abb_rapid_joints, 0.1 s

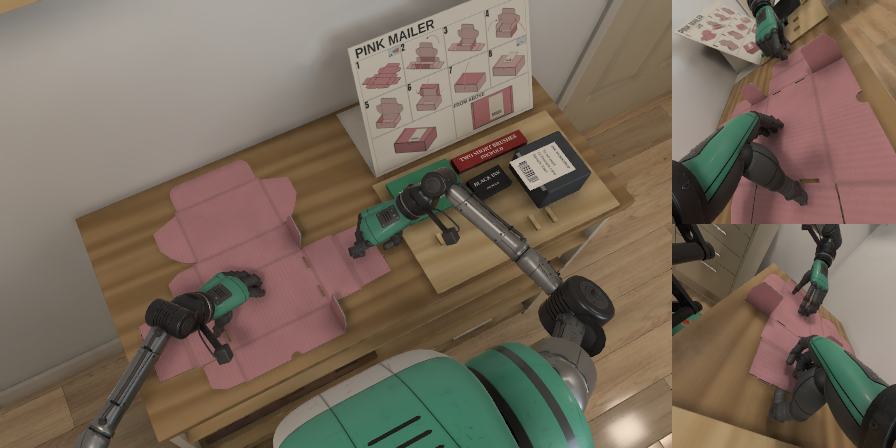R joints 32 51 -26 92 97 -77 -70, 468 -231 808, 1 14 -99, 9 99 14, 25, tips 17 19 107, 16 74 108, 6 43 74, -10 40 66, -21 39 59. L joints 60 48 -67 106 76 -52 -21, 474 68 815, 4 -2 -100, -35 93 -4, 96, tips 15 12 123, 22 -106 124, 4 -106 125, -13 -107 122, -28 -104 102. Torso joints 228. Base. Camera 38 93 2004, 39 -21 -90, -46 -89 1
T_ROB_R: MoveAbsJ [32.4,50.9,-26.4,91.9,96.9,-77.3,-70.5], vmax, fine, tool0;
T_ROB_R: g_MoveTo 24.9;
T_ROB_R: Set_thumb [16.6,19.0,106.7];
T_ROB_R: Set_index [16.4,74.4,107.8];
T_ROB_R: Set_middle [5.9,43.4,74.2];
T_ROB_R: Set_ring [-9.7,40.3,65.9];
T_ROB_R: Set_little [-20.9,38.9,59.4];
T_ROB_L: MoveAbsJ [59.9,48.2,-67.4,105.9,76.1,-52.0,-21.1], vmax, fine, tool0;
T_ROB_L: g_MoveTo 96.0;
T_ROB_L: Set_thumb [15.1,12.0,123.1];
T_ROB_L: Set_index [21.5,-106.2,124.0];
T_ROB_L: Set_middle [4.1,-106.2,125.4];
T_ROB_L: Set_ring [-12.5,-106.9,121.6];
T_ROB_L: Set_little [-28.1,-104.4,102.2];
Set_torso [227.9];
Set_base [0.0,0.0,0.0];

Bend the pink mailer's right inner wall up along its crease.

T_ROB_R: MoveAbsJ [32.7,49.6,-27.1,90.3,96.3,-76.9,-71.3], vmax, fine, tool0;
T_ROB_R: g_MoveTo 25.2;
T_ROB_R: Set_thumb [16.5,19.2,106.7];
T_ROB_R: Set_index [15.9,74.2,107.8];
T_ROB_R: Set_middle [5.9,43.3,74.7];
T_ROB_R: Set_ring [-9.8,40.5,66.5];
T_ROB_R: Set_little [-20.6,38.9,59.4];
T_ROB_L: MoveAbsJ [59.3,46.9,-68.7,103.4,76.1,-52.5,-22.4], vmax, fine, tool0;
T_ROB_L: g_MoveTo 88.3;
T_ROB_L: Set_thumb [14.0,-5.6,126.9];
T_ROB_L: Set_index [21.6,-106.3,124.0];
T_ROB_L: Set_middle [5.3,-96.2,127.9];
Set_torso [226.9];
